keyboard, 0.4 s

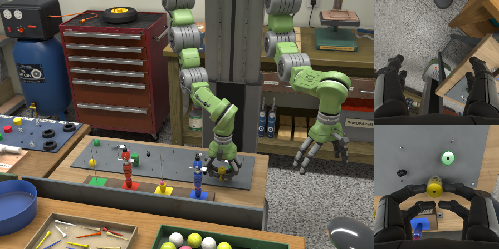R 101 840 1094, 0 100 0, 95 0 -30, 22, tips 18 -22 130, 18 16 130, -18 10 127, -18 -10 127. L 393 710 985, 0 100 0, -95 1 -31, 126, tips 18 74 147, 18 -74 147, -18 -74 147, -18 74 147. Base. Camera 871, -1 50 87, 100 2 0

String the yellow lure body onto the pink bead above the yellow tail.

R> a11 r35 s4 x15 thumb 0 1 0 index 0 -2 0 middle 0 -2 1 ring 0 1 1
